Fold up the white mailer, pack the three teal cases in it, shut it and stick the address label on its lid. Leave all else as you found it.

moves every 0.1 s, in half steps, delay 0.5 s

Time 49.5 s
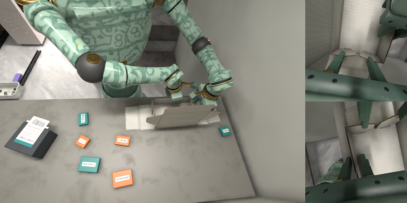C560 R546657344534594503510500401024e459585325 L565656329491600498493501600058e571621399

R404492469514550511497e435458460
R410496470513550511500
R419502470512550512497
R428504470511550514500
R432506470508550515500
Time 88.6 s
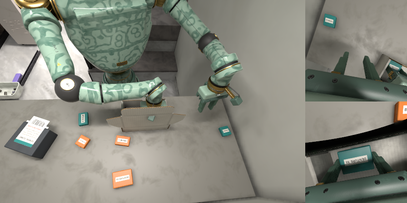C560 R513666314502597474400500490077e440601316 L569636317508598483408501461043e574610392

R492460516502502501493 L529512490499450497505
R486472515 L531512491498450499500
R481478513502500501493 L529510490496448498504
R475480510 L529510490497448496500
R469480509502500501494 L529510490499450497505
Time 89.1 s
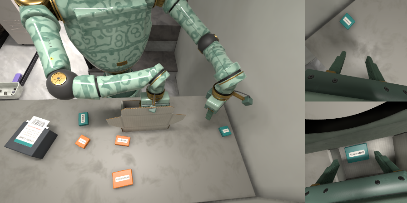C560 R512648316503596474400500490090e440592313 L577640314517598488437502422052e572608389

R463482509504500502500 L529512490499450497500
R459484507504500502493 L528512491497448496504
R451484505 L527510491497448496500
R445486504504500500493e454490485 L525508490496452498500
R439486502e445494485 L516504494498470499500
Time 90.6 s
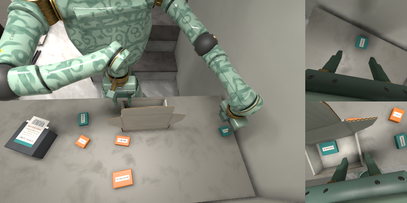C560 R475635320502598480400500490036e404581304 L593646309525597507527500404070e563599375

R479500499
hold
R500500500
L499498502
R502498501 L502498505 B500500499
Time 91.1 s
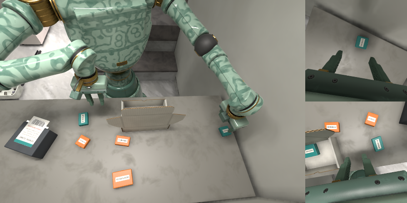C560 R450634319502598482400501491030e378582309 L593646309525597507527500404070e563599375

R509500500500498500500 L508500511500498500500 B500499496
R513500500 L513500515500496500500 B500499493
R515500501500496500500 L516498518500496500500 B500498491
R522498501500494500500 L522498524500496500500 B499498488
R526498501500494500500 L528500530500494500500 B499498486
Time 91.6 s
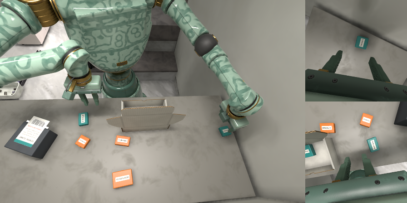C560 R449634319502598482400500490030e378581309 L593646309525597507527500404070e564600375

R530498502500494500500 L530498535500494500500 B499497484
R532500501500494500500 L535500539500492500500 B499497482
R534500501500492500500 L537500541500492500500 B499497480
R538498502499490497500 L540498544500492500500 B499496479
R540498502499490497500 L542500546500490500500 B499496478
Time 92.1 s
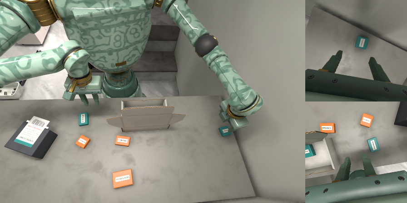C560 R449634318501598482400500490030e378582310 L593646309525597507527500404070e565601375

R540500502500492500500 L542498547500490500500 B499496477
R542500502500492500500 L544500549502490501500 B499496476
R544498502500490500500e543510491 L545500548502490501500 B499496476
R541498502500490500500 L544500549500492500500 B499496477
R539500503500490500500 L542498548500492500500 B499496478
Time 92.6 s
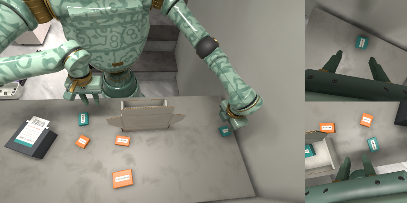C560 R449634319502598482400500490030e377582313 L593646309525597506527499404070e567604376

R537500502500492500500 L541498546500492500500 B499496478
R537500501500492500500 L539498543500492500500 B499497479
R534498502499492498500 L534500539500492500500 B499497481
R530498502498494498500 L532500533500492500500 B499497483
R526498501500494500500 L529500530500494500500 B499497485
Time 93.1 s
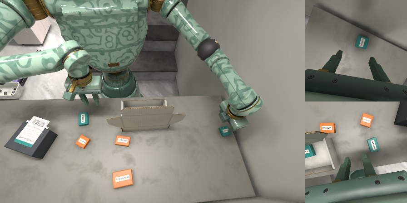C560 R449634318501598482400500490030e377583316 L593646309525597506527500404070e569605376

R522500500500494500500 L523498527500494500500 B500498487
R518500501 L520498522 B500498489
R514500500500498500500 L515500517502498500500 B500499492
R508498501500498500500 L510500512502498500500 B499499495
R504498503 L505500507500498500500
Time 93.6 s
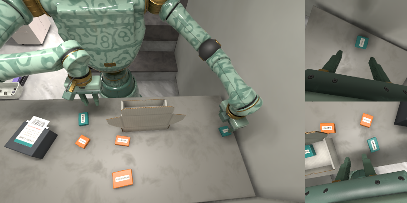C560 R449634319502598482400500491030e376583319 L593646309525597506527499404070e570605376

hold
hold
R500500500 L500498500
hold
hold
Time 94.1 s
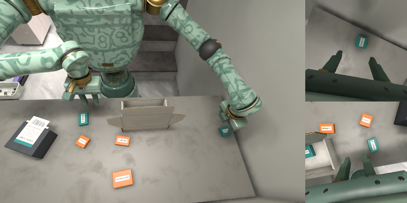C560 R449634319501598482400500491030e376584321 L593647308525597507527500404070e570605375

hold
L533532495500500500497
L562564489500502500500
L560578491
L539574494498504498500
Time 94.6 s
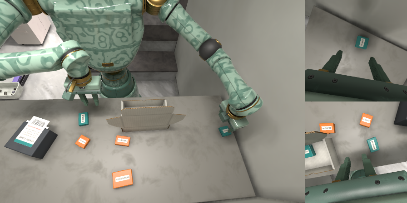C560 R449634319502598482400500491030e376584321 L593646309525597507527500404070e570605376

L519568497
L506560499
L502538500500500500497
hold
hold
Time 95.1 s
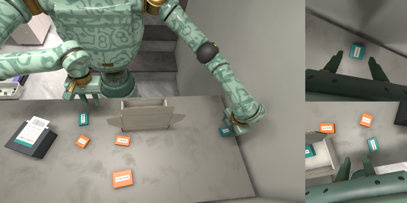C560 R449634319502598482400500491030e376584321 L604661307524597507526501403067e566607371

L498498500498500500497
hold
L500500500
hold
L500500502500500500497
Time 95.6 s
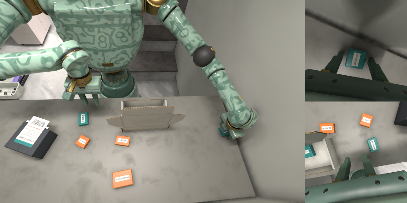C560 R449634319502598482400500491030e376584321 L605670307525597507525500403064e564609370

hold
L500500502500500500497
L500498500
L500498500500500500497
hold
L500500502500500500497
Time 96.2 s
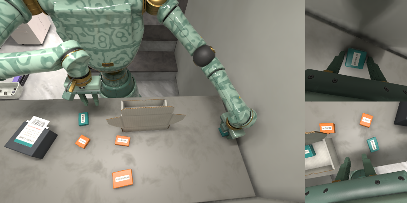C560 R449634319502598482400500491030e376584321 L605670307525597506525500403058e564609370

hold
L500498500500500500497
hold
L498498500500500500497
hold
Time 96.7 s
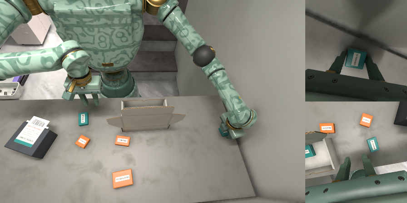C560 R449634319502598482400500491030e376584321 L605670307525597506525500403049e564609370

L500498502500500500497
hold
hold
hold
hold
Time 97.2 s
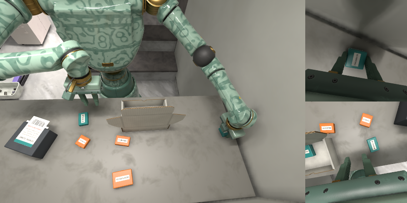C560 R449634319502598482400500491030e376584321 L605670307525597506525500403045e564609370

hold
hold
L500500502
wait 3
L493464505500508500500
L484430510500520500500
L479422517500530498500
L473432518500538500500
L469442519500544500500
L464450521502546500500e531482547
L460464524502546500500
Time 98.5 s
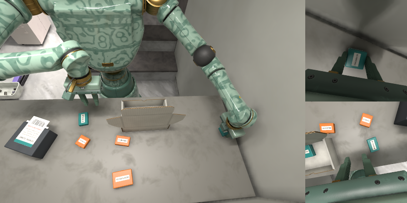C560 R449634318502598482400500491030e376584321 L604665307525597505521500402045e567609374

L458478526502544500500
L457488528500544500500
L455494532500546502500
L450496535502546502500
L448496537502544500500
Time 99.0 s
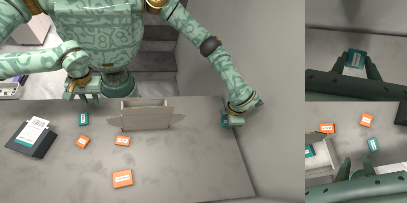C560 R449634319502598482400500491030e376584321 L596649312526596496484500401045e576606387

L444498538500546500500
L442498538500546502500
L440498535500546502500
L439498531500544500500
L438500525500538500500
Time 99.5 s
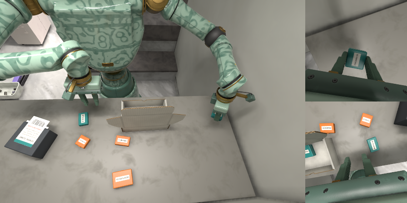C560 R449634319502598482400500491030e376584321 L584647320522596486446500416045e581603400

L434500520502532500500
L429500515502526500500e495516493
L423500513500522502500e492526489
L420502508500520502500
L414502505500520500500
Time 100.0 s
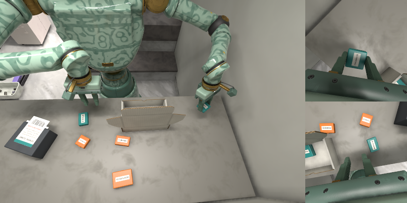C560 R449634319502598482400500491030e376584321 L569647328515596478417500444045e584597409

L407502500500522500500
L403502499502522500500
L400502495502520500500
L396502490500520500500
L392504490500520502500e448544427
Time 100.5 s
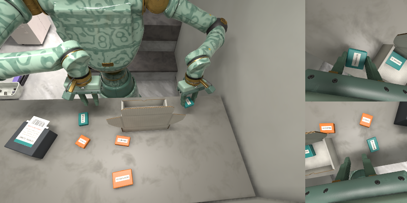C560 R449634319502598482400500491030e376584321 L549647332509596475407500464045e581604405

L399504489500520502500e444540431
L436502492
L478500497500504500500
hold
hold
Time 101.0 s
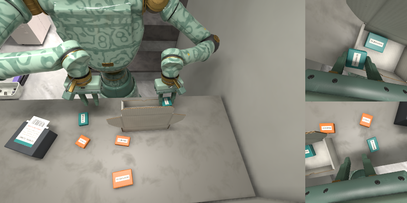C560 R449634319502598482400500491030e376584321 L522648330505597475401500483045e571615387

hold
hold
L504540501
L508578501500502500500
L506582503
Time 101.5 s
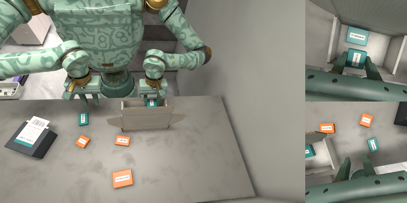C560 R449634319502598482400500491030e376584321 L511649329503597474400500491045e566618381

L502564500498502500500
L500548500
L500536500
L500520500
L500506502
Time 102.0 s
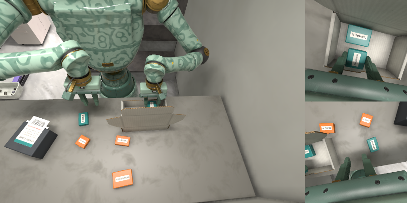C560 R449634319502598482400500491030e376584321 L512659329502597475400500491045e564625388

hold
hold
L500498500500500500511
hold
hold
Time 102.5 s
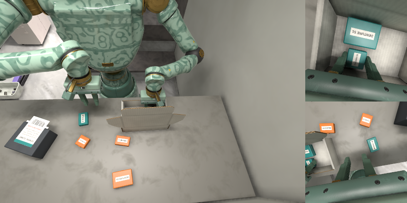C560 R449634319502598482400500491030e376584321 L512669329502597474400500492045e563628391

hold
L500494502
L500474502e501496494
L500450502500500500503
L499436504
L499430506500500500503
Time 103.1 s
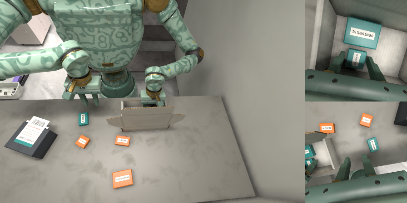C560 R449634319502598482400500491030e376584321 L512669329502597474400500492056e563628391

L498428512
L500432516
L500456512
hold
L500498502
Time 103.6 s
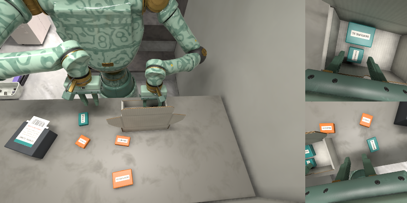C560 R449634319502598482400500491030e376584321 L512656329502596474400500492062e565623386

hold
B499500500
B493503498
B482509495
B471515492
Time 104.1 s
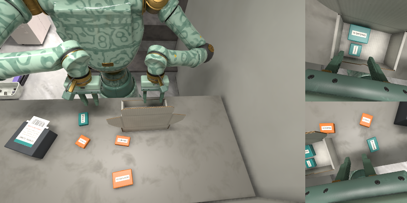C560 R449634319502598482400500491030e376584321 L512647331502597474400500492062e568616383

B462519491
B458520490
B459520489
B464517490
B473513493
B486507497
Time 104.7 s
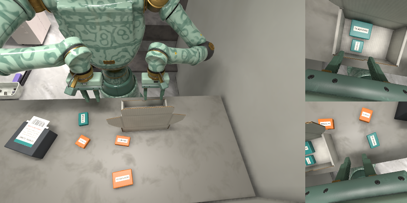C560 R450634328501598483400500492030e378584334 L514647339502597474400500494062e572616392

hold
hold
hold
hold
hold
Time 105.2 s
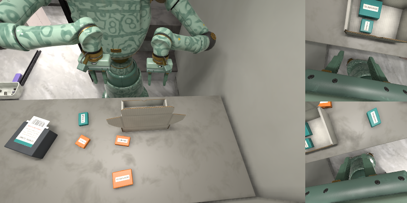C560 R454634348501598482400500496030e381584354 L517646358501596474400500497062e576616406

hold
R494502495500500500509 L505498494500500500494
R476512477498494500500 L531490475502500500500
R456524455496490500509 L557484454502498500489
R443532444494488499500 L570480441504498500500
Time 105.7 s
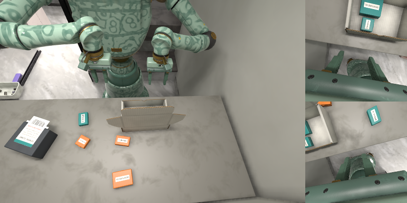C560 R454634348501598482400500496030e381584353 L517647357501596474400500497062e576616406

R442534442494486497509 L573480439504498500495
R441532444494486499500 L572478441502498500500e503490494
R441532444494488499510 L572478441502496498494
R444532442494488499500 L572480441
R447528446494488499500 L573480439502498498495
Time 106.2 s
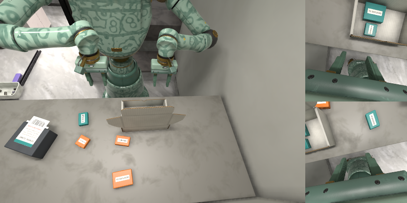C560 R447637341502598481400500491048e372589356 L526645350501597475400500496051e579613407

R465518468494492499500 L573480439504498500500
L573478439504498500495
L574478441502496498500e478488462
R502498500500500500500 L568480445
L542488466500498498500
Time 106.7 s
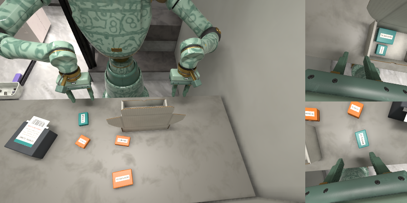C560 R432647325505597477402500479067e360598364 L545639334501598479400500494035e579609403

hold
L500498500500500498500
hold
R500498502 L500500500
L500500500
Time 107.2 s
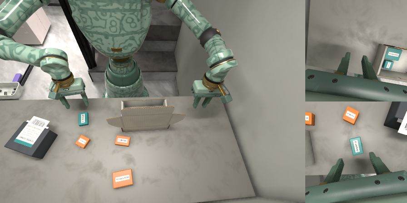C560 R429648323506597475403500476067e359599365 L564634319501598483400499492030e574606395

hold
hold
R502530478500500500497
R506562458
R506574462500498500497
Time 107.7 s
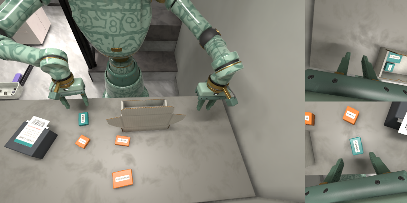C560 R429648323506597475403500477067e359599365 L564634318501599483400500492030e574606394

R502566476
R499560490
R500552498
R500532502
hold
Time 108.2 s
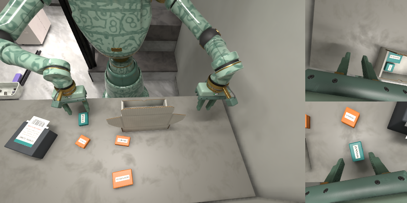C560 R430659316506597476403500476061e363604365 L564634318501599483400500492030e574606394

R500500502
R500500502500500500497
R500500500
R500500500500500500497
hold
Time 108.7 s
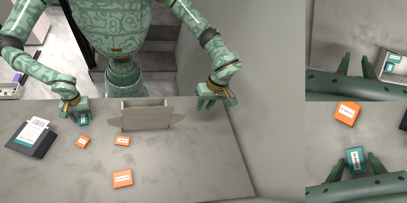C560 R430669315506597475403500476061e365610367 L564634318501599483400500492030e574606394

R500498502500500500497
hold
R500500500500500500497
R500500500
R500500500500500500497
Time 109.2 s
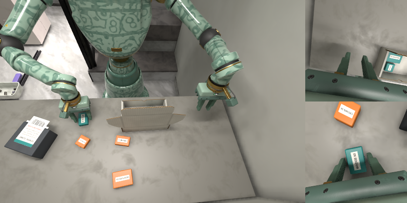C560 R430670315506597475403500476055e365610367 L564634318501599483400500492030e574606394

hold
R500498502500500500497
hold
R500498500500500500497
hold
